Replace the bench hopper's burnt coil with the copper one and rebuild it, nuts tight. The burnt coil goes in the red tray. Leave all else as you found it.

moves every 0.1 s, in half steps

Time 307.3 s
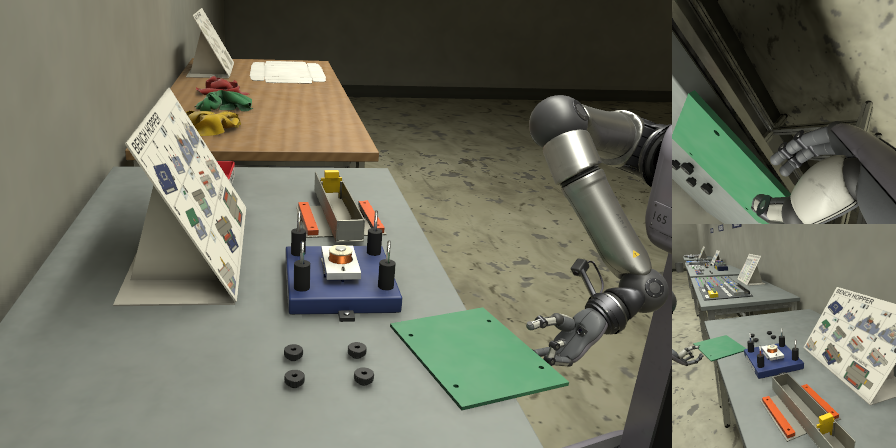C523 R574629458408479467481598491030t513518604i520561605m505560605r492534555e592559512

R456508483
R456504483e491508509
R466500486
R479500492
hold
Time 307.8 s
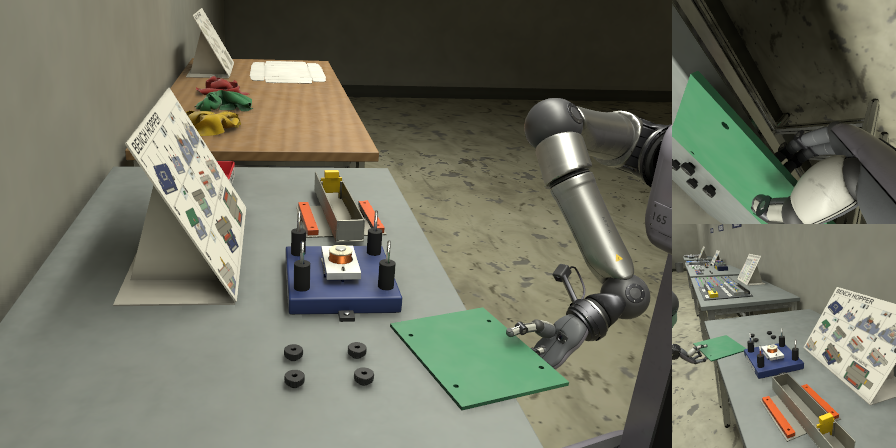C523 R566630455408479467481598491030t513518604i520561605m505560605r492534555e591561514

hold
hold
Rt500504500i500495500m500495500
hold
Rt500504500i500495500
Rt500504500i500495500m500495500
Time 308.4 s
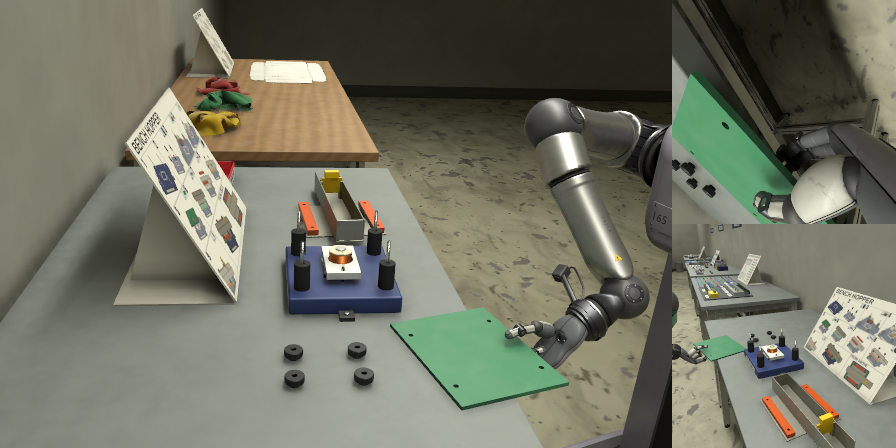C523 R566630455408479467481598491022t513521604i520556605m505556605r492534555e591561514

Ri500495500m500495500
Rt500503500i500495500
Rt500503500i500494500m500495500
Rt500503500i500494500m500495500
Rt499504500i500494500m500495500
